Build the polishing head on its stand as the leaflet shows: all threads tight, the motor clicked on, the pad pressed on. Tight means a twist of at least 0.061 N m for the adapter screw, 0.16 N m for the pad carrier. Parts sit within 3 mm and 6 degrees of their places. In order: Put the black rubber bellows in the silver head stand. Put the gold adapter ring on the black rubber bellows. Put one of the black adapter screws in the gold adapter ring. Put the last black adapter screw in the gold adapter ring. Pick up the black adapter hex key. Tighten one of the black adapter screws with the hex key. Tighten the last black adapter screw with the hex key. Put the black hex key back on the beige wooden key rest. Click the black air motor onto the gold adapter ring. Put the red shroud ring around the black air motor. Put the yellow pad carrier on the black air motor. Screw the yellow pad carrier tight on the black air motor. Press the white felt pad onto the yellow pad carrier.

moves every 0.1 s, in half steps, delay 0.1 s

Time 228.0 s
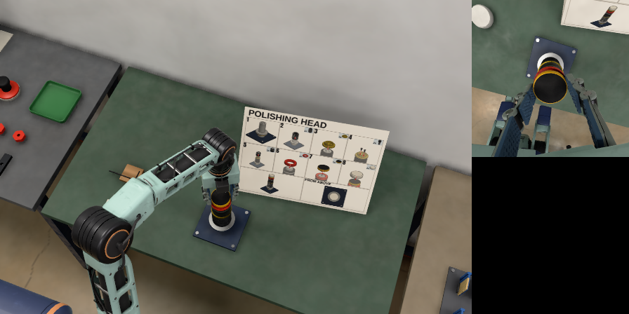C562 R486852411499600499598501518054e432758347

R500504500500512500500
R500504500500510500500
R500504500500508500500
hold
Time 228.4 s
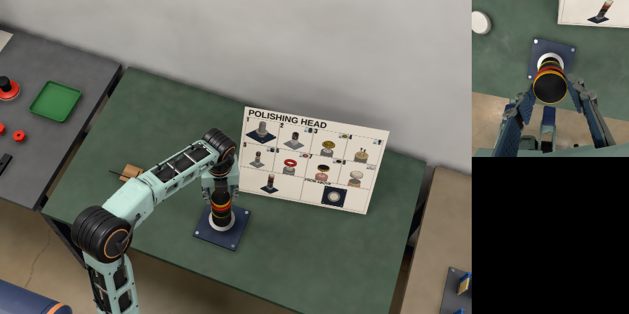C562 R486852411499600499599501512054e432758347

hold
R500504500500500500516
hold
hold
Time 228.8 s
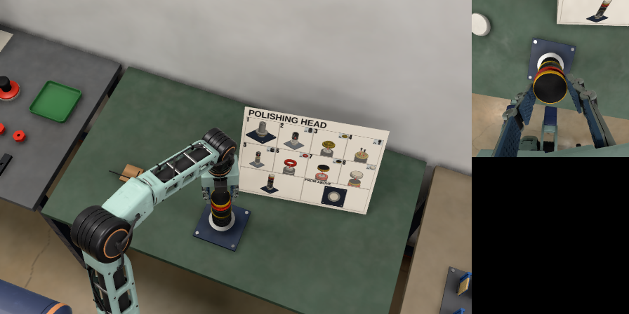C562 R486853411499600499599501510055e432758347

hold
hold
hold
R500498500500500500479
hold
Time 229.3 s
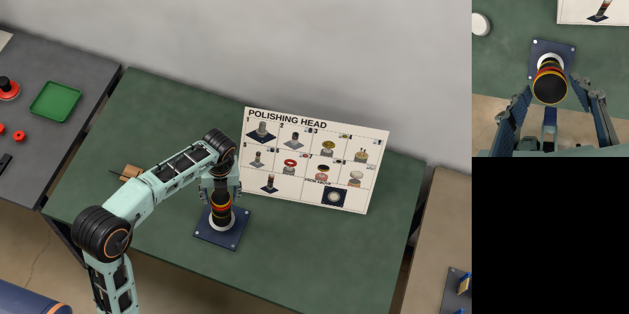C562 R486853411499600499599501510070e432758347

R500500500
hold
hold
hold
R500500500500504500493
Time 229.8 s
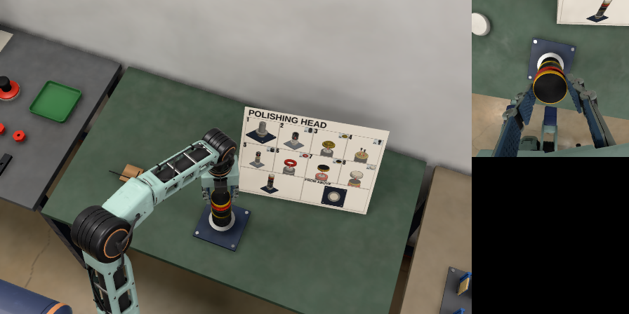C562 R486853411499600499599501510054e432758347

R500500500500510500504
R500500500500516500500
R500500500500522500500
R500502500499522498500
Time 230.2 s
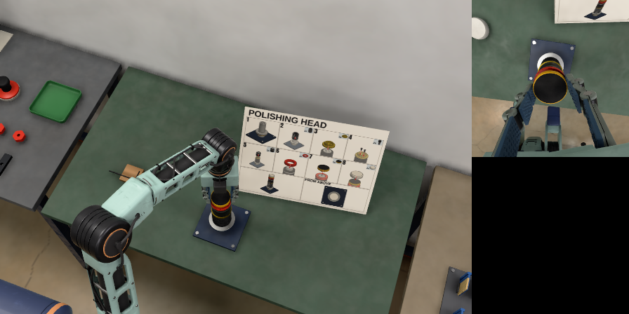C562 R486853411499600499600501503055e432758347

R500502500499518498500
R502500499500516500500
R502500499500514500500
R500500500500512500500
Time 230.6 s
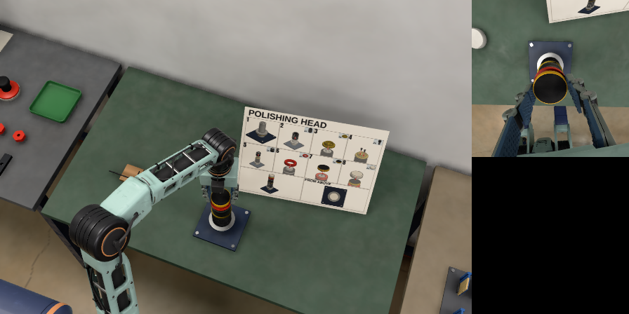C562 R486853411499600499600501492055e431758348

R500500500500510500500
R500500500500508500500
hold
hold
